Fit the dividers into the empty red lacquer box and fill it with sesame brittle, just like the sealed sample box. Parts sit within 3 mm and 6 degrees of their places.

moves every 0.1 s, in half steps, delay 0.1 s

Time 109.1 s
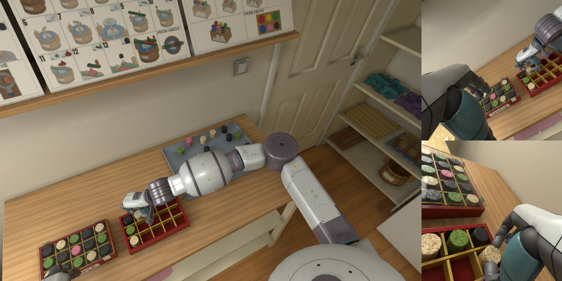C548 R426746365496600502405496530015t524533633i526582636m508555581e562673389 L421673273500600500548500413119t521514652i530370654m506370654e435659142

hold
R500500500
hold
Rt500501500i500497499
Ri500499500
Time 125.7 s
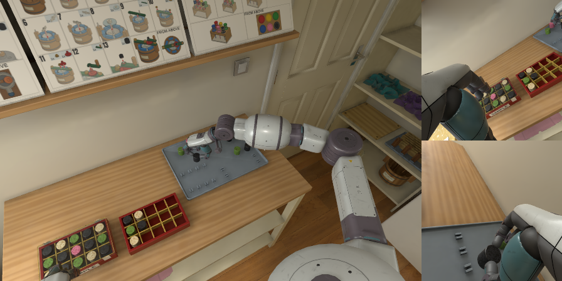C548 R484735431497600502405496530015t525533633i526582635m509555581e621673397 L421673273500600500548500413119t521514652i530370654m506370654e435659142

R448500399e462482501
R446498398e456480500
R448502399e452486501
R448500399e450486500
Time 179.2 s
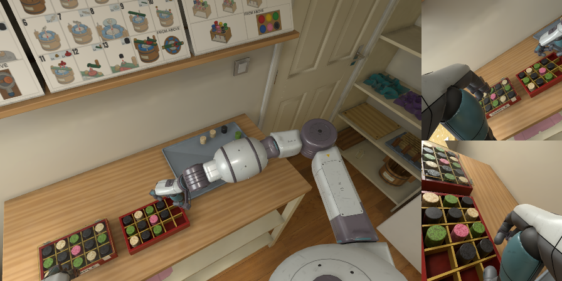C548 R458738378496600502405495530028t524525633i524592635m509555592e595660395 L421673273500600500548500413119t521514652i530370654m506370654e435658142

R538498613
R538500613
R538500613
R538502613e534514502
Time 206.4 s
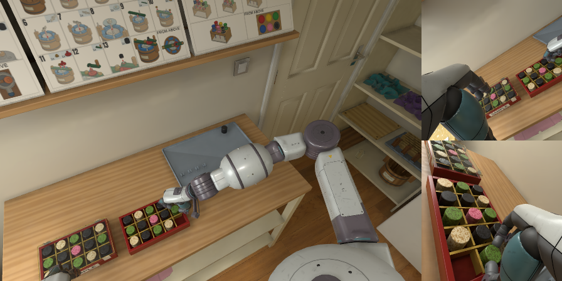C548 R464747372496600502405496530015t524533633i526582636m509555582e597663396 L421673273500600500548500413119t521514652i530370654m506370654e434660142

Rt500499500i500501500
hold
Rt500498500
R500500500t500498500i500501500
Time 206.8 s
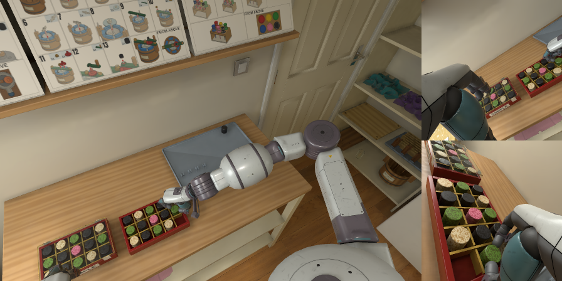C548 R464747372496600502405496530016t524533633i526584636m509555582e597663396 L421673273500600500548500413119t521514652i530370654m506370654e434660142

R500494500t500496501i500503500
R500486500t500491502i499508499m500500503
R501476503500502500500t500492500i499508499m500500507
R503468508t500496500i499505500m500500508
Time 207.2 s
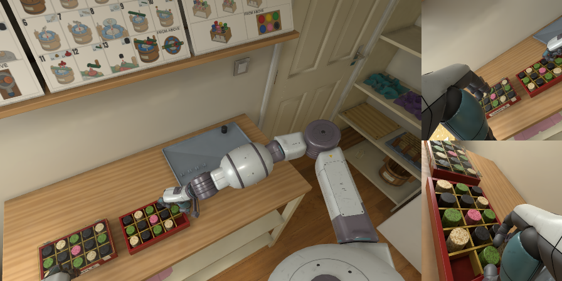C548 R464746372496600502405496530025t524526634i525589635m509555583e598662396 L421673273500600500548500413119t521514652i530370654m506370654e434660142

R516464533500502500500m500500507
R529466563500504500500t500501500m500500505
R541478590i500499500e559494500
R547492603500504500500e565500500
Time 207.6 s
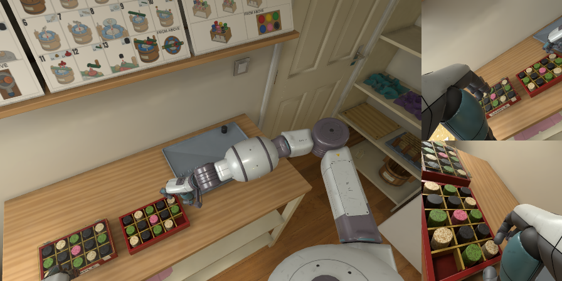C548 R469738383496600503405496532028t524524633i525592636m509554592e606659395 L421673273500600500548500413119t521514652i530370654m506370654e434660142

R548500606500504500500e559506500
R548500606500504500500e557510499
R546500605500504500500e551510498
R548500606500504500500
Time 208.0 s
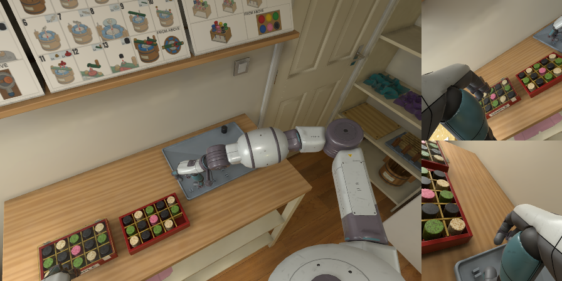C548 R478738402496600502406496534028t524524633i525591636m509554593e616660395 L421673273500600500548500413119t521514652i530370654m506370654e434660142

R548500606500504500500
R550500605500506500500e536516498
R548500606e531516498
R548498606500504500500e527516499
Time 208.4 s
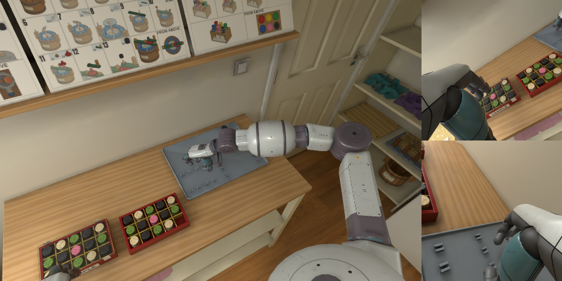C548 R488738423496600502407496537028t524524633i525591636m509554593e625664395 L421673273500600500548500413119t521514652i530370654m506370654e434660142

R548500606501504498500e520518500
R548502604501506498500e515518500
R548500604e510522502
R548500606502504501500e508520501
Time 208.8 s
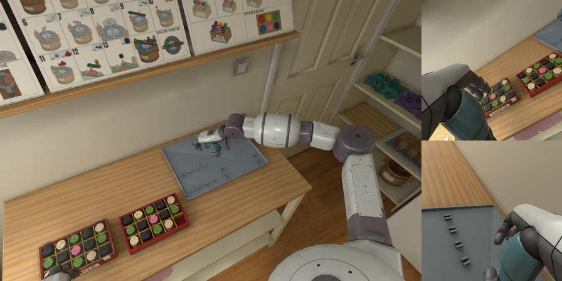C548 R498738444497600502408497540028t524524633i525591636m509554593e629667395 L421673273500600500548500413119t521514652i530370654m506370654e434660142

R548500606502504501500
R548500606500506500500
R548500606500506500500
R548502606e482524505
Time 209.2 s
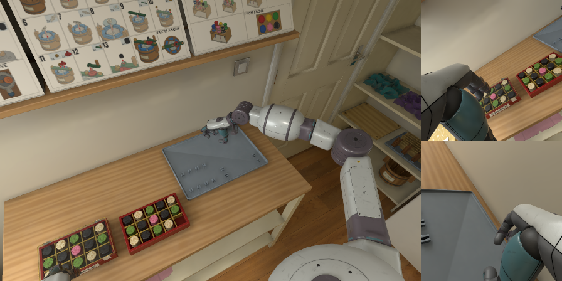C548 R509738466497600501410497542028t524524633i525591636m509554593e630673396 L421673273500600500548500413119t521514652i530370654m506370654e434660142

R548502606503504499500e473516506
R547502603503506499500
R540510589
R532522571
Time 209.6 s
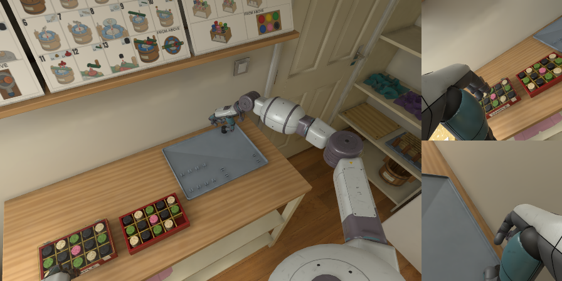C548 R518738487497600502411497545028t524524633i525591636m509554593e624677397 L421673273500600500548500413119t521514652i530370654m506370654e434660142

R520528544
R507526518
R501516503
R500506500500502500500
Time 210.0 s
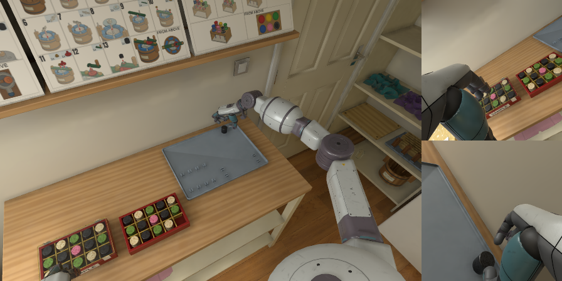C548 R522744495497600502411497545028t524524633i525591636m509554593e619683398 L421673273500600500548500413119t521514652i530370654m506370654e434660142

R500500500500502500500
hold
R500502500t500501500i500498500
R503512499t500504500i501495500
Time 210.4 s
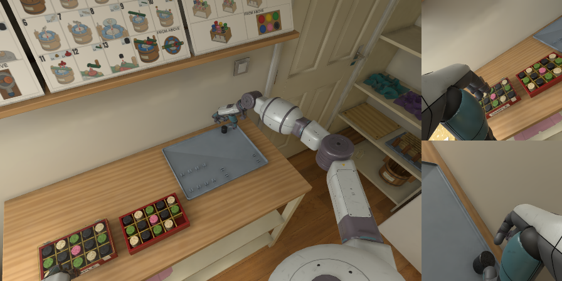C548 R522744495497600502411497546028t524524633i525591636m509554593e619683398 L421673273500600500548500413119t521514652i530370654m506370654e434660142

R503524499t500505500i501494500e503502499
R501528498t500505500i501495500e499508502
R498522499t500504500i500495500e500510500
R500514500i500495500e500506500
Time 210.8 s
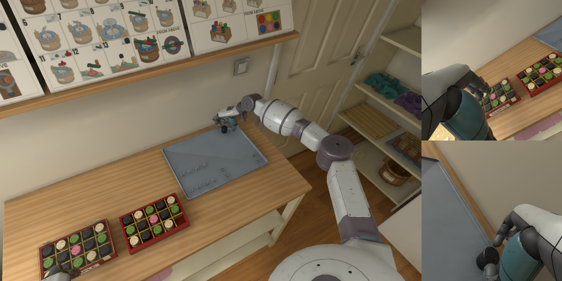C548 R522748494497600502411497546020t524529633i526585636m509554593e619684398 L421673273500600500548500413119t521514652i530370654m506370654e434660142

Rt500502500i500495500
Rt500498500i500499500
Rt500500499i500498499m500500499
Rt500502499i500497498m500499496
hold
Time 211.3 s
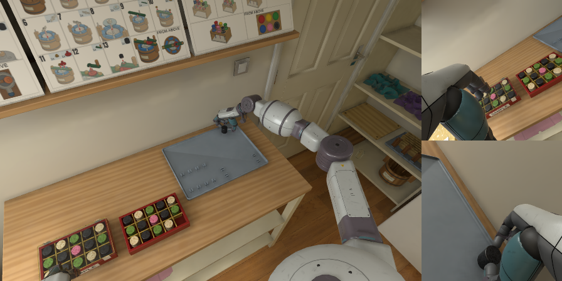C548 R522749494497600502411497546018t524530633i526582636m509554592e619685398 L421673273500600500548500413119t521514652i530370654m506370654e434660142

Rt500504499i500497499m500500496
Ri501496499m500500496
Rm500500496
R500498500m500500496
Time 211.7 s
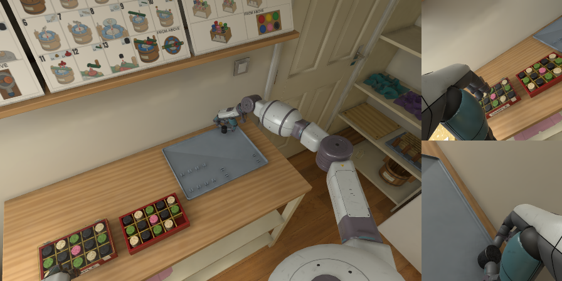C548 R522749494497600502411497546015t524532633i526581635m509554587e619685398 L421673273500600500548500413119t521514652i530370654m506370654e434660142

R500484500
R499466497500498500500m500501497
R495438487
R490424474500496500500
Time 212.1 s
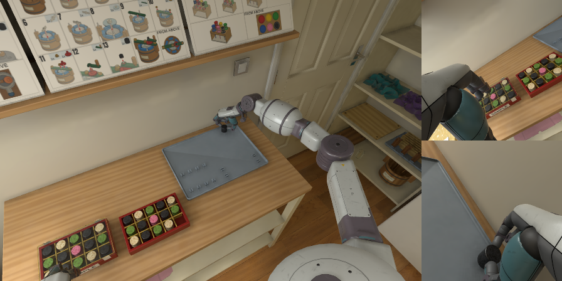C548 R522746494497600502411497546015t524533633i526582635m509554583e620684398 L421673273500600500548500413119t521514652i530370654m506370654e434660142

R477438442e531456494
R466472409500496500500e543462492
R458494392500496500500e546468490
R458500390500496500500e536476492
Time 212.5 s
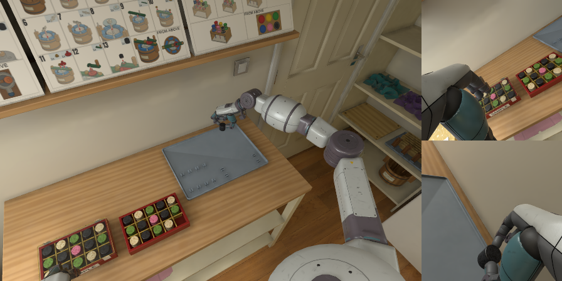C548 R518735483497600502410497544015t524533633i526582636m509555582e626676397 L421673273500600500548500413119t521514652i530370654m506370654e434660142

R458500390498496499500e530478491
R458498390497496501500e521474492
R458500390497496501500
R458500390497494501500
